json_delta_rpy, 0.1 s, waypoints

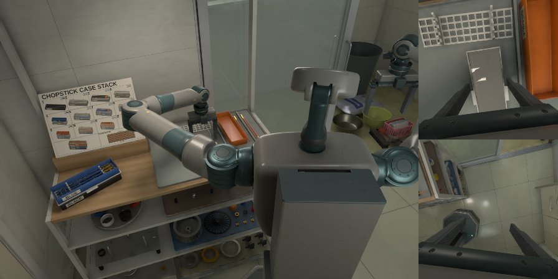R 469 -378 278, 0 0 -100, 0 -100 0, 128. L 589 373 44, 0 0 -100, 35 -94 0, 106. Base. Camera -570 186 951, 78 11 -61, 8 -99 -7

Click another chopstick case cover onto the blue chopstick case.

{"right": {"position": {"x": -0.3, "y": 0.8, "z": 0.1}}, "left": {"position": {"x": 0.2, "y": 0.2, "z": -10.4}, "rotation": {"roll": 0.0, "pitch": -0.1, "yaw": 0.9}}, "base": {"forward": 0.3, "left": -0.6, "turn_left": -0.1}}
